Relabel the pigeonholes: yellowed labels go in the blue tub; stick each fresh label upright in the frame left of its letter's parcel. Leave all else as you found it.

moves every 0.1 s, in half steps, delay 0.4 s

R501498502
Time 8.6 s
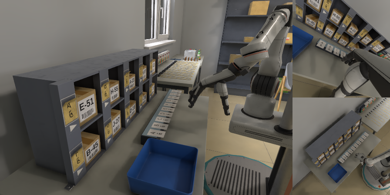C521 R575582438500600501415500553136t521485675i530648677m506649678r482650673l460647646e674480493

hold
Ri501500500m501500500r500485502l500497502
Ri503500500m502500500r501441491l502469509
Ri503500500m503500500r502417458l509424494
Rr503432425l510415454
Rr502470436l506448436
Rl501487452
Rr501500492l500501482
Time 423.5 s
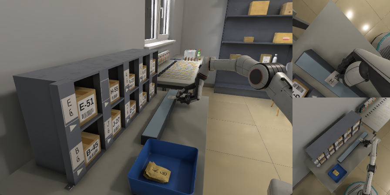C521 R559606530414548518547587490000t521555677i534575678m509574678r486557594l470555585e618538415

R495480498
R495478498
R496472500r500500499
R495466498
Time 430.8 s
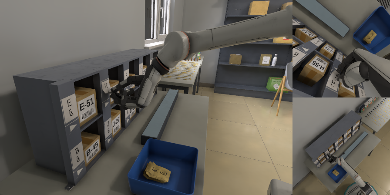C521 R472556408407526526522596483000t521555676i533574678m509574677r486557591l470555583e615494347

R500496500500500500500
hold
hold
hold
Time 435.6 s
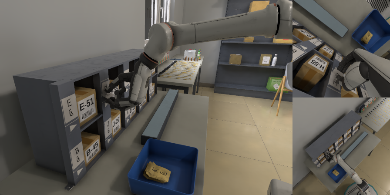C521 R468558407410534526530594482029t522543674i534594677m509592678r486557593l470555584e609496350

Rt500487502
R495498503t500489502
hold
Rt500491502
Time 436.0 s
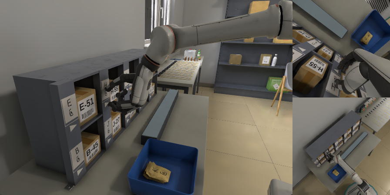C521 R469559407409533526529594482038t521534676i533594679m509593678r486557593l470555584e610495349

Rt500491502
Rt500492502
R498498505
R510496506t499492502
R511496508t500493502
R495500507t500497501
R489514510t501501500
R507538519t501502500
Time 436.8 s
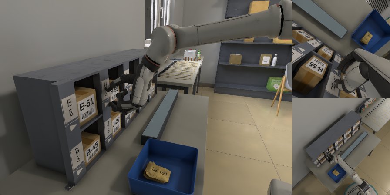C521 R470559407409533526529594482038t521534677i533593678m509593678r486557593l470555584e611495349

R515550526t503504500
R496532524498500496500t503508499
R486504502t501508499
R494498474t500505499
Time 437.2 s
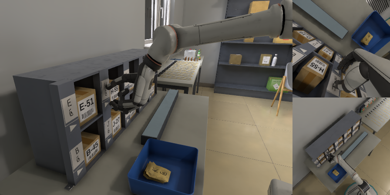C521 R471559409409532526528594482044t518528678i533593678m509593678r486557593l470555584e611495349

R496502464t499503499
R490498483
R486498498t500500499
R498500477t500499500
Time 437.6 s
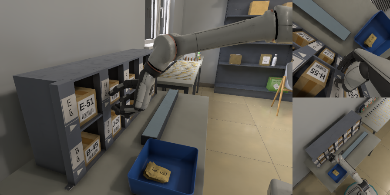C521 R471565411409533526529594482033t523539677i533593678m509593678r486557593l470555584e610495350

R502498463
R492496484
R489488505
R504466505
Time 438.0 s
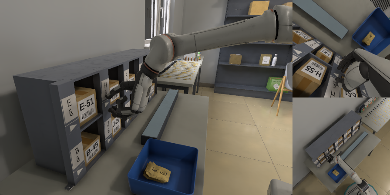C521 R469565407410534526529594482030t522542676i533593678m509593678r486557593l470555584e609495349

R513454498
R498472501
R494498510
R514504515
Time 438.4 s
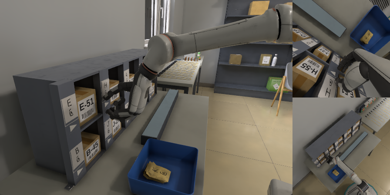C521 R468564404410534526530594482030t521542676i533593678m509593678r486557593l470555584e609495348

R532500525
R532498538
R515498540
R491500527
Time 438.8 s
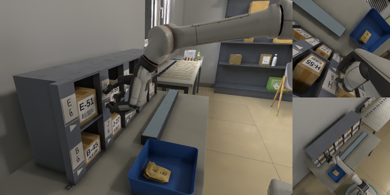C521 R468559405410534526530594482031t521541676i533593678m509593678r486557593l470555584e610495349

R484490508
R505464496
R513452494
R498470501
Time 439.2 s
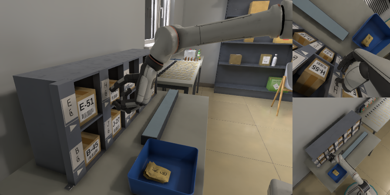C521 R472559412409534526530594482032t521540676i533593678m509593678r486557593l470555584e610495350

R486498498
R494504474
R502500463
R493498486
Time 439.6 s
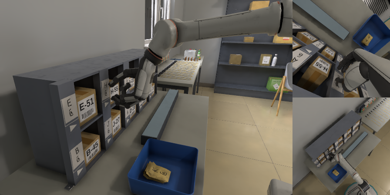C521 R472553412409534526529594482032t521540676i533593678m509593678r486557593l470555584e610495350

R486500498
R496502478
R501498464
R490498485
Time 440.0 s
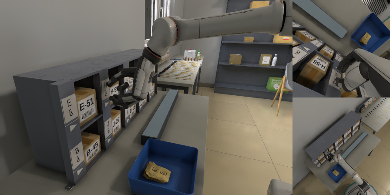C521 R470553407410533526529594482032t522540676i533593678m509593678r486557593l470555584e610495349

R491496504
R512494501
R531488492t500502501i500495500m500495500
R540480485t500504501i500494500
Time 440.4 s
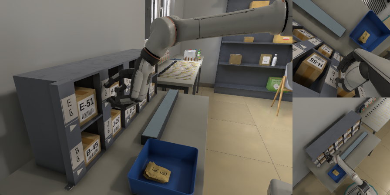C521 R468553403410534526529594482032t522540676i533593678m509593678r486557593l470555584e610495348

R543470484t500495500i500505500m500506500
R550462480t500487500i500514500m500514500
R564454476t500485500i500516500m500515500
R575450471
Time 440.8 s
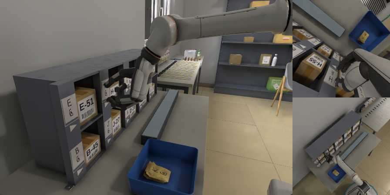C521 R471552402409533526529594482028t521542677i533591678m509590678r486557593l470555584e615494346

R578446469
R573448472
R562458477
R546470485
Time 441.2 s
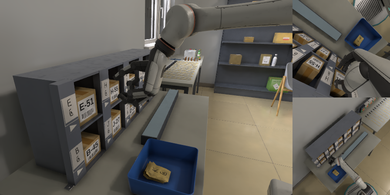C521 R484543398409533526529594482053t521529677i533604678m509604678r486557593l470555584e628492341

R527482491
R512490497
R504496500
hold
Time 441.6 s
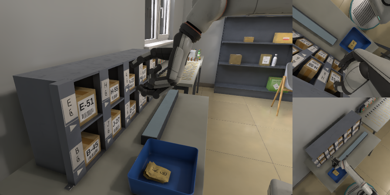C521 R498533392409533526529594482057t521527677i534606678m509606678r486557593l470555584e640492335

hold
hold
hold
hold
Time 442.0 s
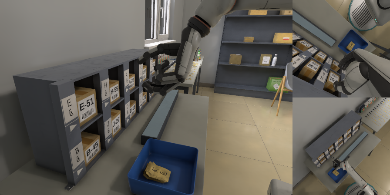C521 R501532391410534526530594482057t521527677i534606678m509606678r486557593l470555584e641492335

R501500502
hold
hold
hold
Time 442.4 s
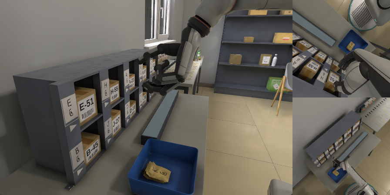C521 R501532392410534526530594482057t521527677i534606678m509606678r486557593l470555584e641492335

hold
hold
hold
hold
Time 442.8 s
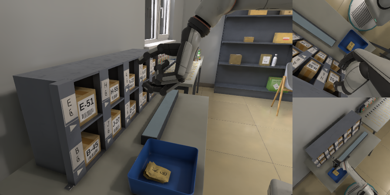C521 R501532392410534526530594482057t521527677i534606678m509606678r486557593l470555584e641492335

done
